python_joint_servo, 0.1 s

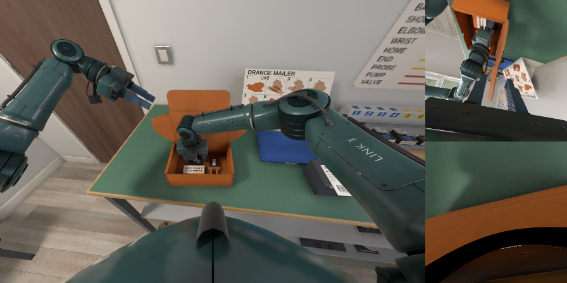R joints 89 -5 -114 70 88 -65 78, 489 75 867, 16 -1 -99, -1 -100 0, 62. L joints 66 45 -40 76 113 -94 122, 530 209 1120, 0 -79 -61, 100 0 -1, 35. Torso joints 424. Base. Head 0 45. Camera 111 0 1355, 71 0 -71, 0 -100 0
right.servo_j([1.555, -0.086, -1.995, 1.218, 1.536, -1.134, 1.355])
right.gripper.move(0.062)
left.servo_j([1.160, 0.783, -0.690, 1.332, 1.964, -1.634, 2.124])
left.gripper.move(0.035)
torso.move(0.424)
base.move(0.000, 0.000, 0.000)
head.move(0.001, 0.785)

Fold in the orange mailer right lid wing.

right.servo_j([1.617, -0.072, -1.988, 1.277, 1.573, -1.152, 1.378])
left.servo_j([1.158, 0.785, -0.689, 1.334, 1.964, -1.634, 2.125])
